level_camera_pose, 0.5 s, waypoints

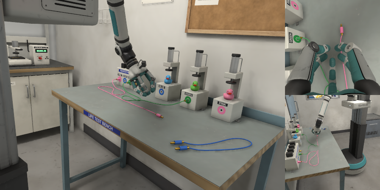R 49 259 1007, 56 79 -27, -71 62 34, 30, tips 0 -23 147, 22 -7 147, 13 19 146, -14 19 147, -22 -7 146. Base. Camera 358, 2 27 96, 100 -7 0
R512565502556579473429562534030t500500500i500500500m500500500r500500500l500500500 B500500500

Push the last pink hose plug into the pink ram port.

R520577486537580452451560563030t500499500
